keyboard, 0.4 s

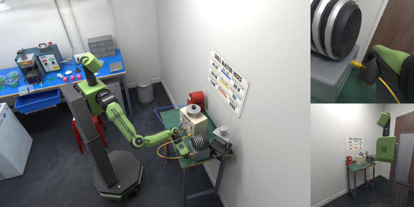R 154 1297 876, 33 94 -10, 24 -19 -95, 0, tips 16 37 105, 19 53 106, 7 45 63, -10 43 56. Base. Camera 2131, -5 65 76, 100 7 0

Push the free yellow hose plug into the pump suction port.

> a6 s1 k1 j1
